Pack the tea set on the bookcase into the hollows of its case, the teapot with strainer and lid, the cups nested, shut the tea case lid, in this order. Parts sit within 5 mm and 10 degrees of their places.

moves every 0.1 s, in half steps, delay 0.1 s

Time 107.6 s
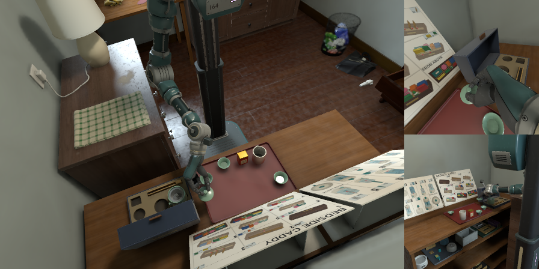C554 R475695333542570441418501443003t515535624i515561625m507544569r490541561l479540555e432647447

R396498512498528499500e475492524
R407504490500528500500e488496501
R429512481500524500500
R456518485500516500500
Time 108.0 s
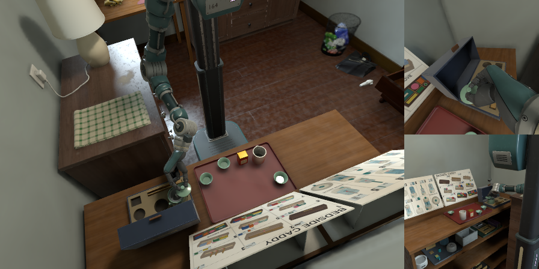C554 R454695333530569434408501460003t515535624i515561625m507544569r490541561l479540555e429646449

R480514495500508500500
R493504501499504502500
hold
R503498504
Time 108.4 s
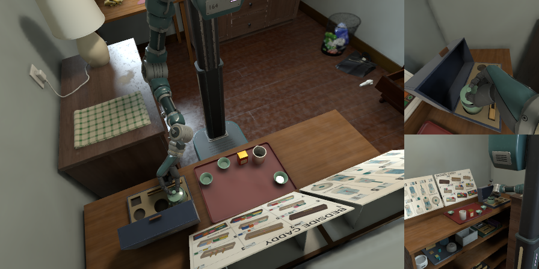C554 R449698332526569433406501465003t515535624i515561625m507544569r490541561l479540555e430646449

hold
R504504502
R504508502
R503510504t501504499i500497500
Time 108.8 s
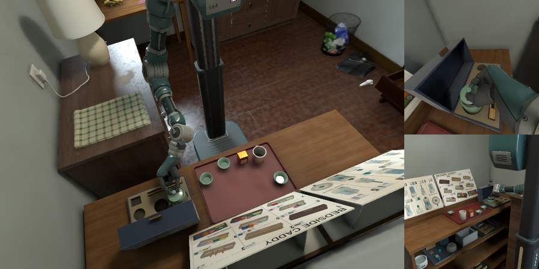C554 R450699332526569433406501465003t515535624i515561625m507544569r490541561l479540555e431646448

R501508503
R501510503
R501510503
R501510503
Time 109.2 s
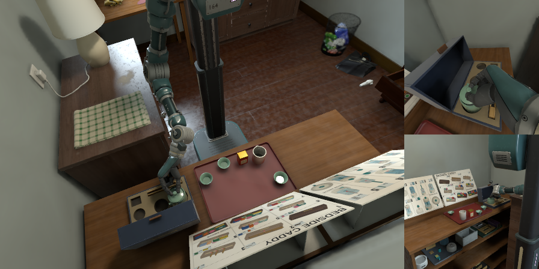C554 R450701332526569433406501465003t515535624i515561626m507543568r490541561l479540555e432647448

R500508500
R501498503
hold
R500498500
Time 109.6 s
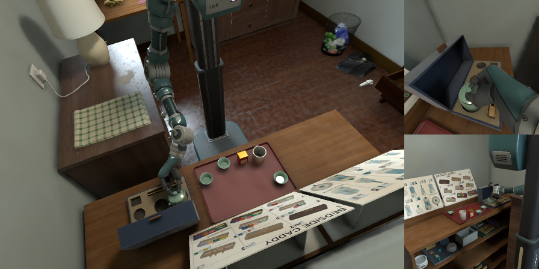C554 R450701332526569433406501465003t515535624i515561626m507543568r490541561l479540555e433647449

hold
hold
Rt501505499i501496499
hold
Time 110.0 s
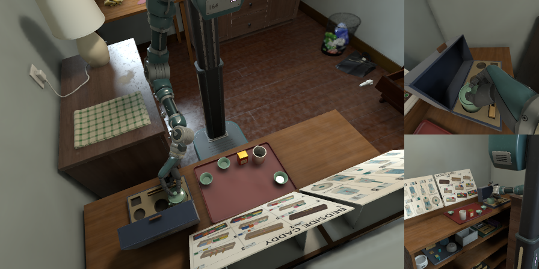C554 R450701332526569433406501465003t515535624i515561626m507543568r490541561l479540555e433647448

R499488502
R501480503
R501482503
hold
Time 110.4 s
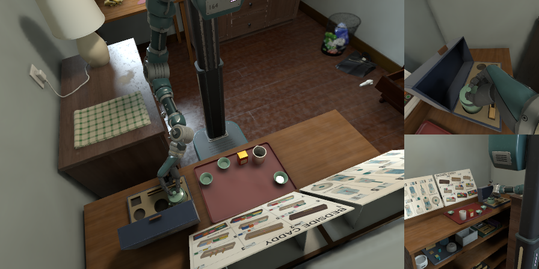C554 R450699332526569433406501465002t516535624i516561626m507543568r490541561l479540555e432647449

R501496503
hold
hold
R502500501502500501500
R502502501
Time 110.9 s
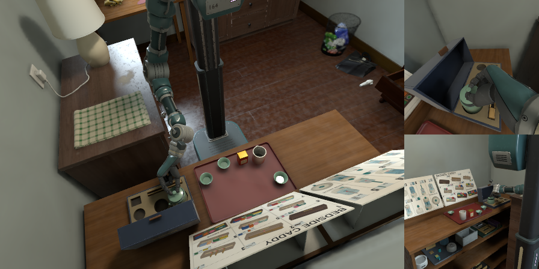C554 R450699332526569433406501465002t516535624i516561626m507543568r490541561l479540555e432647449

R500504500501500503500
R501506503501500503500
R501508503
R501510503
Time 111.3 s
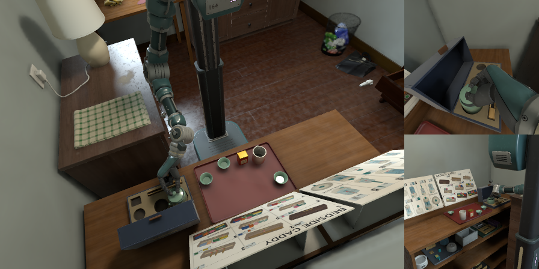C554 R450700332525571434406500465002t516535624i516561626m507543568r490541561l479540555e432647448

R501510503
R502508501
R500506500
R499498502
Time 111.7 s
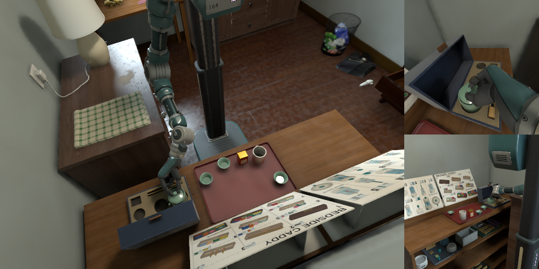C554 R450701332525570433406500465003t515534625i516561625m507543568r490541561l479540555e433647448

hold
hold
hold
hold
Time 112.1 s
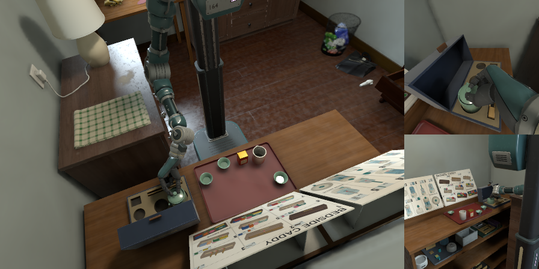C554 R450701332525571434406500465003t515534625i516561625m507543568r490541561l479540555e433647448

hold
R502500501
R504500502
R504502502
R504504502
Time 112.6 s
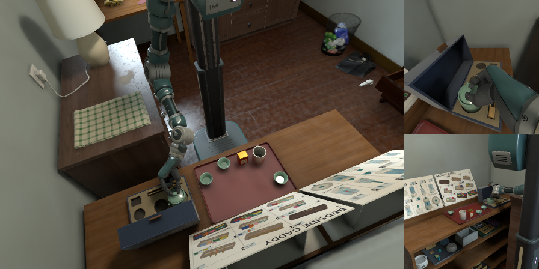C554 R450701332525571434406500465003t515534625i516561625m507543568r490541561l479540555e433647448

R502506501
hold
hold
hold
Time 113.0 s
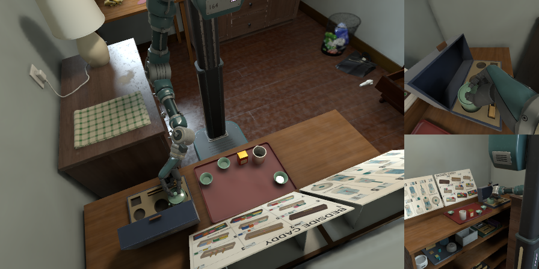C554 R450702332525571434406500465003t516535625i516561626m507543568r490541561l479540555e434647448

Rt500503499i500498499
R501498503t500501500i500499500
R501496503t500499500i500501500
Rt500498500i500502500
R502496501t500498500i500502500
R503494504t500497500i500503500
